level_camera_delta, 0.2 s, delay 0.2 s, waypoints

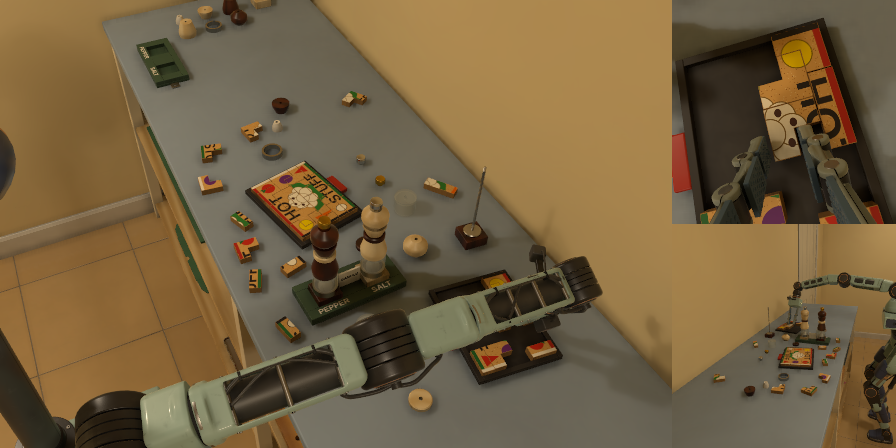R 332 1088 808, -14 89 43, 95 0 32, 30. Base. Camera 1135, 0 72 70, 100 0 0

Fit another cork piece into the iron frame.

R450470490499484495537 B500500500
